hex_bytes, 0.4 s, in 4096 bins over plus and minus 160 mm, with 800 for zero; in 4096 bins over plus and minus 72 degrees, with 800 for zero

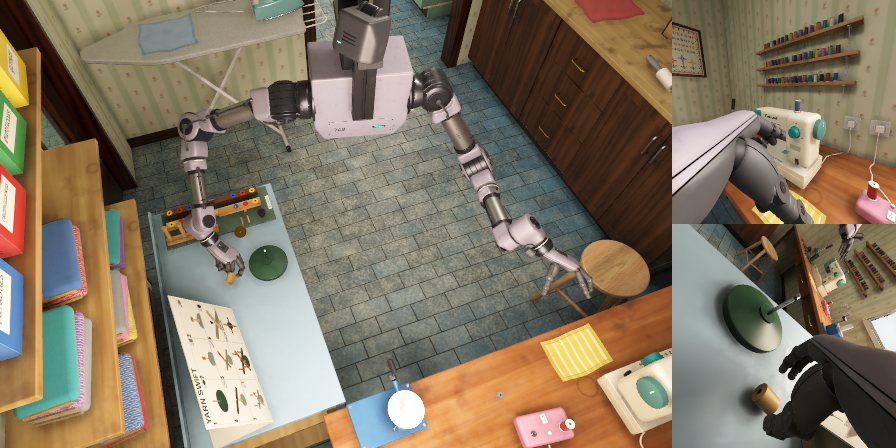R -408 1518 780, -9 92 -37, 97 0 -25, 58, tips 15 10 124, 24 83 125, 5 83 125, -11 40 66, -27 37 60. L 669 1279 577, 12 71 -69, -92 35 20, 96, tips 15 12 123, 26 -105 124, 5 -106 125, -16 -106 122, -40 -102 103. Base. Camera 1573, -1 84 54, 100 1 0

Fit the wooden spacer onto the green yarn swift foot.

8298058E47FA80D8028617FF8588007FD7AD80080079F7F7800800800800800800800800800800800800000800800800800800800800800800800800800800800800800800800
